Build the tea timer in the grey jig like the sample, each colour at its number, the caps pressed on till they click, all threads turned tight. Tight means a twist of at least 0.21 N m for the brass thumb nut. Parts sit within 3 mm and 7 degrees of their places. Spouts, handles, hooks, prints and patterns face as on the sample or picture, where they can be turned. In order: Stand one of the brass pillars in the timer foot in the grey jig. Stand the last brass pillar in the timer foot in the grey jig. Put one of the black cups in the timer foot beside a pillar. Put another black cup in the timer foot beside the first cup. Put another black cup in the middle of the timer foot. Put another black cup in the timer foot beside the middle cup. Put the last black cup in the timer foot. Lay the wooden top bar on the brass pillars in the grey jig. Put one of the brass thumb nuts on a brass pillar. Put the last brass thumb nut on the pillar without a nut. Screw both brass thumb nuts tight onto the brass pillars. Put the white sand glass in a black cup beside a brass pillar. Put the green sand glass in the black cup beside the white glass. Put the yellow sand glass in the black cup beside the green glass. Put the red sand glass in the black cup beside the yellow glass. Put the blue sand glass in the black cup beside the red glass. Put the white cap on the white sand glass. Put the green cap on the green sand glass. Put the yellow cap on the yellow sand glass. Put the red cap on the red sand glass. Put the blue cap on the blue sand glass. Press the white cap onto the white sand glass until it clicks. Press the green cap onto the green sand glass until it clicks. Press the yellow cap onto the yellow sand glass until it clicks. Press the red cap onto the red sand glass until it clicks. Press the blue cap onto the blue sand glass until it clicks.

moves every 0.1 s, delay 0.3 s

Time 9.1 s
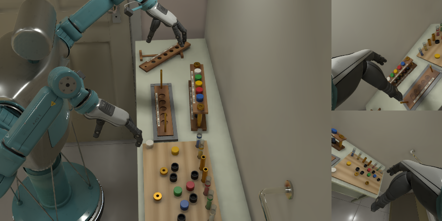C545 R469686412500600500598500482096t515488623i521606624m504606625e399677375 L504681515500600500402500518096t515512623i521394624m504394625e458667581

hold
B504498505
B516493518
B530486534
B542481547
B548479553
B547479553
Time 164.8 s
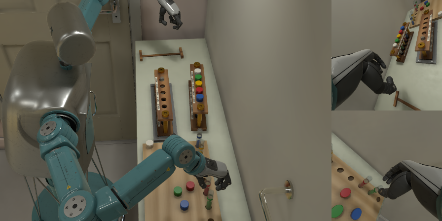C545 R536730400501600501600499507025t515526624i521567625m504566625e452699361 L510712585500600500420500560019t517477606i517429607m506457575e430693622

R500505501499501501500
R500511501t500502500i500497500m500498500
R499513501t500508500i500495500m500495500
R499511500t500510500i500495500
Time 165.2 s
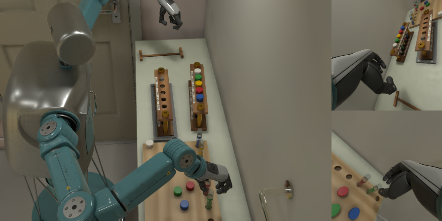C545 R537732399501600500600499506025t515526624i521567625m504566625e451699360 L510712585500600500420500560019t517477606i517429607m506457575e431693622

R500507500t500504500i500495500m500495500
Rm500495500
Rt501502499i500497499m501500500
Rt501509497i500495498m501499499
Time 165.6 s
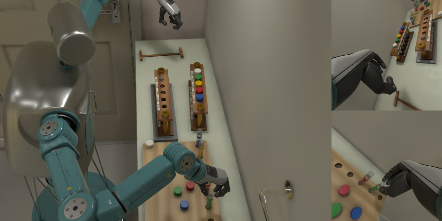C545 R537736399500600500600500506014t515533624i521563626m504562625e451700360 L510712585500600500420500560019t517477606i517429607m506457575e431693622

Rt502515495i499492497m500498498
R500497500t502515495i499491496m500497498
R500484500i499490497
R500468501t502513496
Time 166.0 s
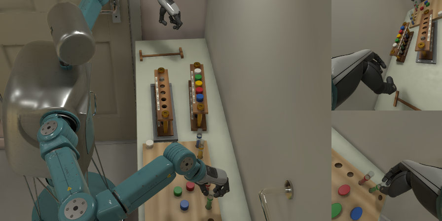C545 R537737399500600500600500506012t515534624i521561625m504560625e451700360 L510712585500600500420500560019t517477606i517429607m506457575e431693622

R499455501
R499447503e508480508
R497446511
R494450520
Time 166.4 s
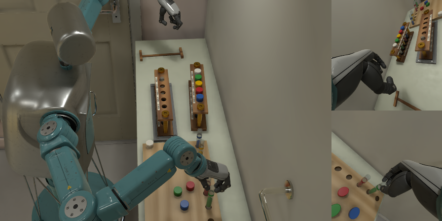C545 R537728400500600500600500506010t515535623i521561625m504559624e452699361 L510712585500600500420500560019t517477606i517429607m506457575e431693622

R490462533
R487475543
R485487550
R484496552e514484516
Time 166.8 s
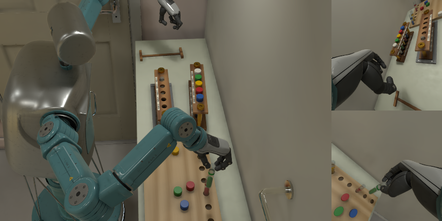C545 R535706406500600500600500506010t515535623i521561626m504560624e457690365 L510712585500600500420500560019t517477606i517429607m506457575e431693622

R484500553e513481518
R484500553e515481521
R484500554
R483501554
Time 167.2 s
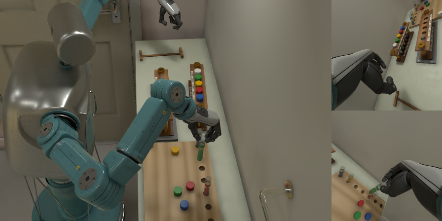C545 R529702427500600500600500506010t515535623i521561626m504560624e463683371 L510712585500600500420500560019t517477606i517429607m506457575e431693622

R484501553
R484500553
R484500553e516481540
R484501553500500500500e513481541
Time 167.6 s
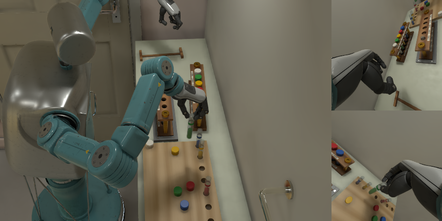C545 R522702450500600500600500506010t515535623i521561626m504560624e470676381 L510712585500600500420500560019t517477606i517429607m506457575e431693622

R484501553e512483545
R483502553e510486546
R484502553e508488548
R484503553t502512496i499489496e505490549
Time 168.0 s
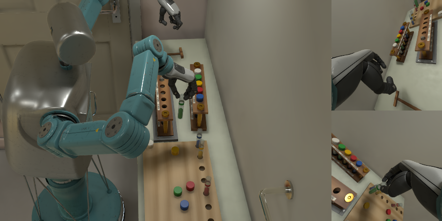C545 R515702472500600499600500506010t515535623i521561626m504560624e477668398 L510712585500600500420500560019t517477606i517429607m506457575e431693622

R484504553e502491551
R484505553e499494551
R484505553e496496552
R484507550
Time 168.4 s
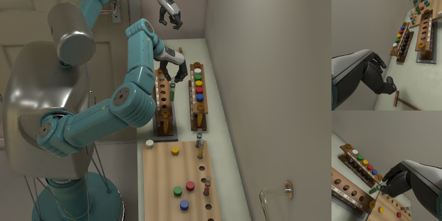C545 R509703495500600499600500506010t514535623i521561625m504560624e481663418 L510712585500600500420500560019t517477606i517429607m506457575e431693622

R488511538
R493516523
R498512510
hold
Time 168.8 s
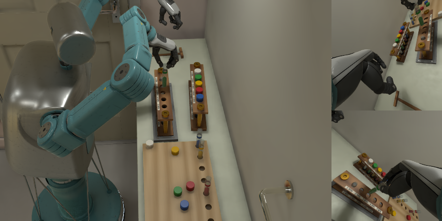C545 R502706517500600499600500506010t514535623i520561625m504560624e480661440 L510712585500600500420500560019t517477606i517429607m506457575e431693622

hold
hold
hold
R498504500502501498500
R496510500504501497500
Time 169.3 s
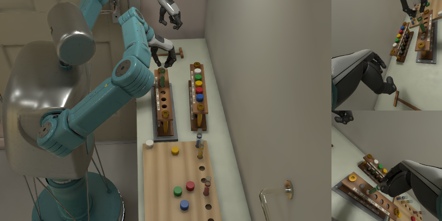C545 R501709521500600500600500506010t514535623i520561625m504560624e480663446 L510712585500600500420500560019t517477606i517429607m506457575e431693622

R497518499503500498500
R499525499
R501533500
R501537500
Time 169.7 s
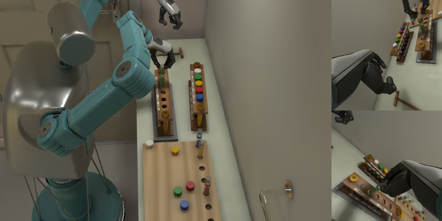C545 R500712521503600503600497505010t514535623i520561625m504560624e480663445 L510712585500600500420500560019t517477606i517429607m506457575e431693622

R500533500e512521503
R500526500e513524503
R500519500e511521501 L500500500
R499514500t502509498i500491497m500498500e507516503
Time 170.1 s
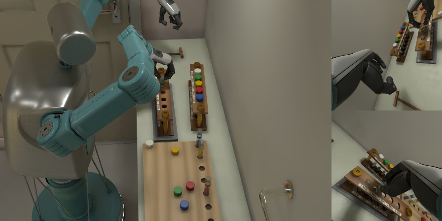C545 R501726521503600503600497505010t514535623i520561625m504560624e484668446 L510712585500600500420500560019t517477606i517429607m506457575e431693622

R499509500t501503499i500497499m500499500e504510502
R500503500t500499500i500501500m500501500
Ri500502500m500502500
Rt500499500i500502500m500503500
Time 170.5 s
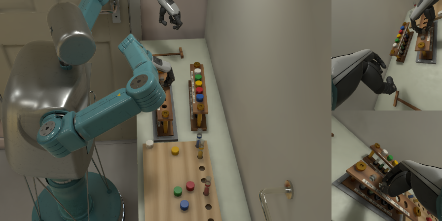C545 R500734521503600503600497505011t514535624i521561625m504559624e488677446 L510712585500600500420500560019t517477606i517429607m506457575e430693622

Rt500498500i500502500m500503500
Ri500502500
Rt500498500
Rt501497500m500502500
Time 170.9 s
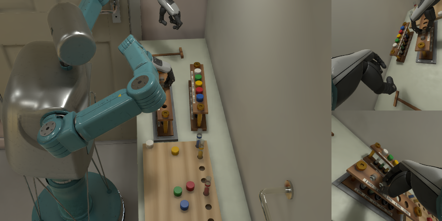C545 R500734521503600503600497505015t514533624i521564625m504562624e489678446 L510712585500600500420500560019t517477606i517429607m506457575e431693622

hold
Rt501497501m500502501
hold
hold
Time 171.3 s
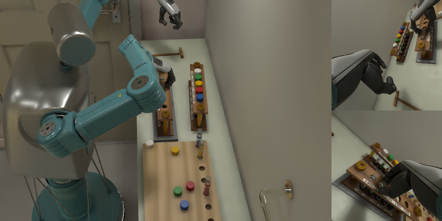C545 R500734521503600503600497505019t514530624i521565625m504564624e489678446 L510712585500600500420500560019t517477606i517429607m506457575e431693622

R501487498t500499500i500501500m500501500
R503475494t500499500
R510478479
R518490464
R522498456
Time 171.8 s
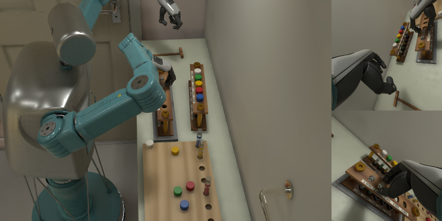C545 R501731520503600503600497505023t515528624i521566625m504566625e489677446 L510712585500600500420500560019t517477606i517429607m506457575e431693622

R522500454499500501500e503503453
R522500455e499502454
R522500455
R522500454499500501500
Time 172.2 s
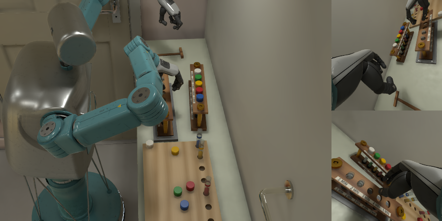C545 R508726505503600503600497505024t515527624i521566625m504566625e490676432 L510712585500600500420500560019t517477606i517429607m506457575e431693622

R522501454
R522501455
R522502455499500500500e487508460
R522502455
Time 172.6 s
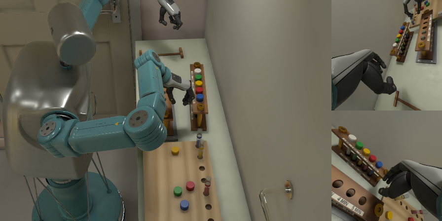C545 R517726486501600502600498505024t515527624i521566625m504566625e489678412 L510712585500600500420500560019t517477606i517429607m506457575e431693622

R522501455499500501500
R522502455
R521503457
R515508468499500500500
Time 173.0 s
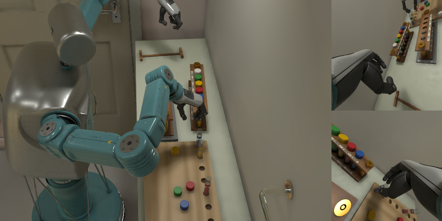C545 R526727466501600502600499506024t515527624i521566625m504566625e484683394 L510712585500600500420500560019t517477606i517429607m506457575e431693622

R509512481
R504510492
Re499500499
hold
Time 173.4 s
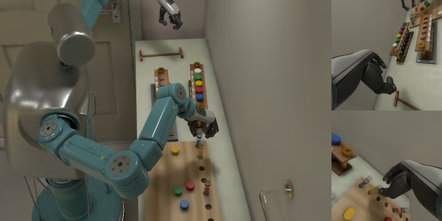C545 R533730451500600501600500506024t515527624i521566625m504566625e478688383 L510712584500600500420500560019t517477606i517429607m506457575e431693622

hold
hold
R500506500
R500511501t500504500i500497500m500497500
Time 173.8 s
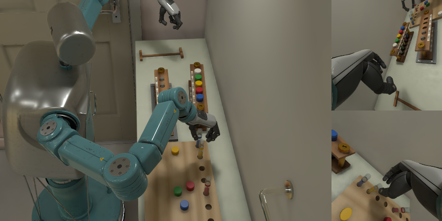C545 R534731449500600500600500506024t515527624i521566625m504566625e477689382 L510712585500600500420500560019t517477606i517429607m506457575e430693622

R500513500t500506500i500495500m500495500
R501511500i500495500m500495500
R500507500t500505500i500494500m500495500
Rt500505500i500495500m500495500
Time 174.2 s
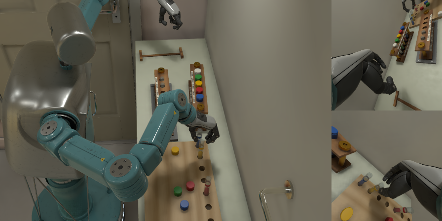C545 R534734449500600500600500506021t515529625i521565626m504565625e477690381 L510712585500600500420500560019t517477606i517429607m506457575e431693622

Rt501505498i500496498m500499499
Rt501510496i500494497m500499498
Rt502512496i500492497
R500498500t502512496m500498499
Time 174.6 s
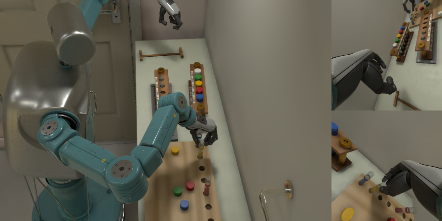C545 R534737449500600500600500506012t515533625i521561626m504559625e478692381 L510712585500600500420500560019t517477606i517429607m506457575e430693622

R500485500i499490497
R500470500t502512496i499489496m500497499e498484503
R500458502
R498451504
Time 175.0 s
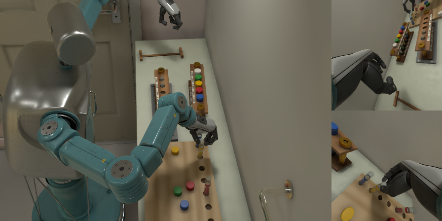C545 R534736449500600500600500506010t515535624i522561626m504559624e478692381 L510712585500600500420500560019t517477606i517429607m506457575e430693622

R496449508
R493451513
R488458523499500500500e502473522
R483466532
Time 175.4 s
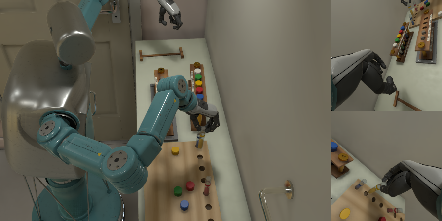C545 R534718451500600500600500506010t515535624i522561625m504559624e477684383 L510712585500600500420500560019t517477606i517429607m506457575e430692622

R479476539
R477485543
R476492545
R475496546e504483535
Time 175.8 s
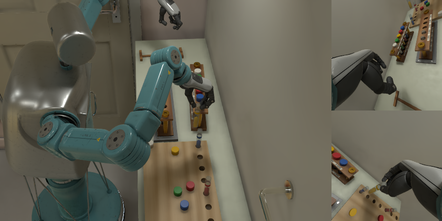C545 R528701461500600500600500506010t515535624i522561625m504559624e478674392 L510712585500600500420500560019t517477606i517429607m506457575e431693622

R475500546t503513496i499489496e502484536
R475503546
R476507545
R476511545
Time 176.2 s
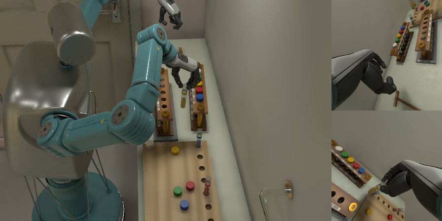C545 R518698481500600499600500506010t515535624i522561625m504559624e481667407 L510712585500600500420500560019t517477606i517429607m506457575e431693622

R476513544
R478515541e498497539
R484519530
R491520517
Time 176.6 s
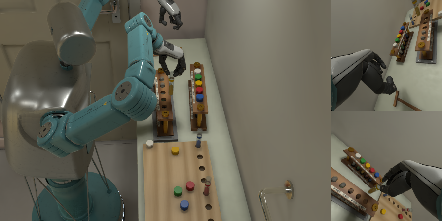C545 R508701500500600499600500506010t515535624i522561625m504559624e482663424 L510712585500600500420500560019t517477606i517429607m506457575e431693622

R497514506
hold
R500500500
hold
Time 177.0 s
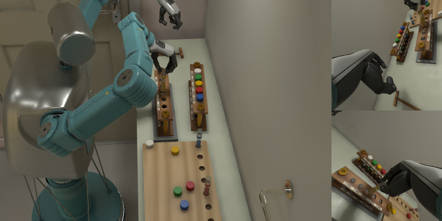C545 R502709511500600499600500506010t515535624i522561625m504559624e482663436 L510712585500600500420500560019t517477606i517429607m506457575e431693622

hold
R498504500501500498500
R496510501502500497500
R497518501501500497500
R499525500
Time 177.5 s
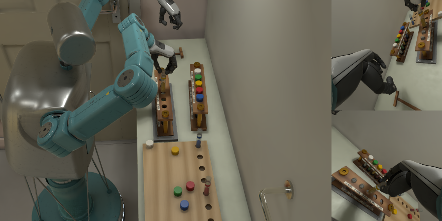C545 R502710511500600500600500506010t515535624i522561625m504559624e482663437 L510712585500600500420500560019t517477606i517429607m506457575e431693622

R500533500
R500537499e508512501
R500533499
R500525500
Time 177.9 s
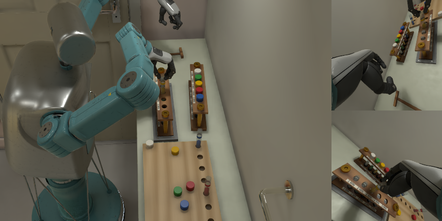C545 R501718512504600501600496506010t515535624i522561625m504559624e484665437 L510712585500600500420500560019t517477606i517429607m506457575e431693622

R500519500
R500514500t503510497i499491497
R500509500t501503499i499497499m500499500
Rt500499500i500501500m500501500
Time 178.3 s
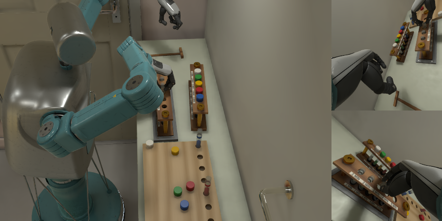C545 R501731511504600501600496506010t515535624i522561625m504559624e487670438 L510712585500600500420500560019t517477606i517429607m506457575e430693622

Rt500499500i500501500m500502500
Rt500498500i500502500m500503500
Rt500498500i500502500m500503500
Rt500497500i500503500m500503500
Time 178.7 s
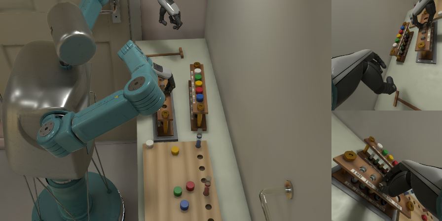C545 R501734511504600501600496506012t515533624i522562625m504559624e488672439 L510712585500600500420500560019t517477606i517429607m506457575e430693622

Rt500497500
Rt500497500m500503501
hold
Ri499500500
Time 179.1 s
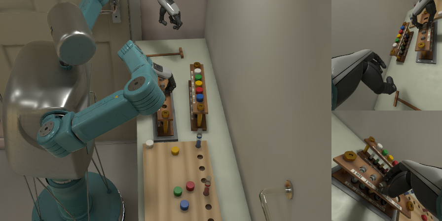C545 R501734511504600501600496506018t515531624i522565626m504562624e488672439 L510712585500600500420500560019t517477606i517429607m506457575e430693622

Rm500501501
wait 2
R501486497t500498501i500501500m500501500
R503474492
R509478476e497490471
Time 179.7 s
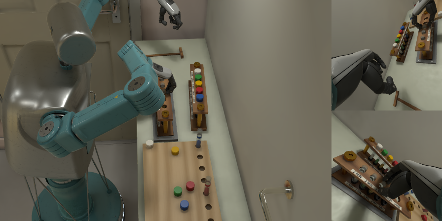C545 R501734511504600501600496506022t515529624i521566626m504565625e488672439 L510712585500600500420500560019t517477606i517429607m506457575e430693622

R515491460500500501500e499496456
R518498451
R518500450
R518500451
